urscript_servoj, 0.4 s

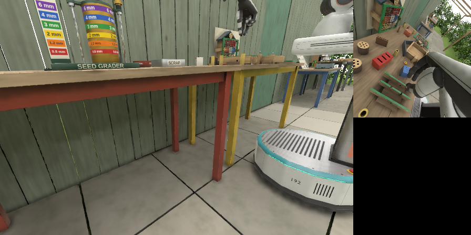R joints -25 13 106 -64 98 98, 530 76 1023, 1 -1 -100, -2 -100 1, 17, tips 22 48 176, 34 86 178, 9 86 178, -14 57 93, -30 56 85. Torso joints 520. Base. Camera -35 1263 807, 69 -64 -33, -68 -73 -2
servoj([-0.4413, 0.2237, 1.8507, -1.1094, 1.7023, 1.7188])
rq_move(224)
set_thumb([0.022, 0.048, 0.176])
set_index([0.034, 0.086, 0.178])
set_middle([0.009, 0.086, 0.178])
set_ring([-0.014, 0.057, 0.093])
set_little([-0.030, 0.056, 0.085])
set_torso([0.520])
set_base([0.000, 0.000, 0.0000])

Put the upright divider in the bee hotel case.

servoj([-0.4422, 0.3337, 1.8984, -1.0398, 1.5432, 1.8965])
rq_move(219)
set_thumb([0.021, 0.046, 0.176])
set_index([0.034, 0.087, 0.178])
set_middle([0.009, 0.087, 0.178])
set_ring([-0.014, 0.057, 0.094])
set_little([-0.029, 0.056, 0.085])
